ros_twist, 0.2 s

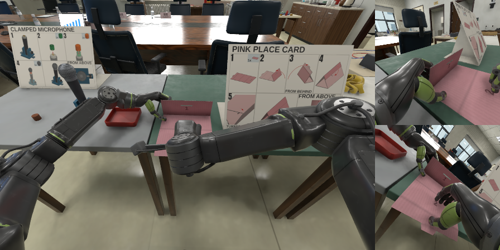R 446 81 800, 33 4 -94, 94 12 33, 44, tips 15 17 124, 21 76 125, 4 76 125, -12 77 122, -28 78 109. L 589 167 807, -6 -70 -71, -82 44 -36, 45, tips 15 -17 125, 21 -78 126, 4 -78 125, -12 -78 122, -27 -80 109. Base. Camera 104 15 1188, 74 11 -67, 15 -99 0

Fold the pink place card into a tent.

right_twist: {linear: {x: 0.000, y: 0.000, z: 0.000}, angular: {x: 0.00, y: 0.00, z: 0.00}}
right_gripper: {position: 0.043}
right_thumb: {thumb_x: 0.000, thumb_y: 0.006, thumb_z: 0.000}
right_index: {index_x: 0.000, index_y: 0.000, index_z: 0.000}
right_middle: {middle_x: 0.000, middle_y: 0.000, middle_z: 0.000}
right_ring: {ring_x: 0.000, ring_y: 0.000, ring_z: 0.000}
right_little: {little_x: 0.000, little_y: 0.000, little_z: 0.000}
left_twist: {linear: {x: -0.010, y: -0.018, z: -0.020}, angular: {x: -0.01, y: 0.01, z: -0.48}}
left_gripper: {position: 0.047}
left_thumb: {thumb_x: 0.000, thumb_y: 0.000, thumb_z: 0.000}
left_index: {index_x: 0.000, index_y: 0.000, index_z: 0.000}
left_middle: {middle_x: 0.000, middle_y: 0.000, middle_z: 0.000}
left_ring: {ring_x: 0.000, ring_y: 0.000, ring_z: 0.000}
left_little: {little_x: 0.000, little_y: 0.000, little_z: 0.000}
cmd_vel: {linear: {x: 0.000, y: 0.000}, angular: {z: 0.00}}
